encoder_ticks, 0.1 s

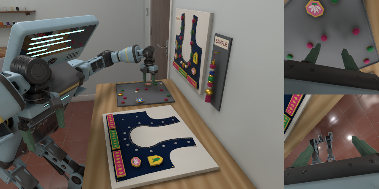R joints 151 51 -75 125 -55 108 -99, 358 -213 219, 0 0 -100, 0 -100 0, 110. L joints 120 94 -73 90 -89 102 -109, 390 632 73, 0 -1 -100, 96 -27 0, 60. Torso joints 274. Base. Camera 811 -576 590, -33 84 -43, 93 36 -1
3772,2632,1190,3468,1422,3271,925,110,3412,3119,1220,3077,1037,3208,808,60,274,0,0,2048

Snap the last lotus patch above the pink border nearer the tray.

3769,2633,1188,3470,1420,3270,924,110,3432,3137,1176,2992,1021,3186,743,60,275,0,0,2048
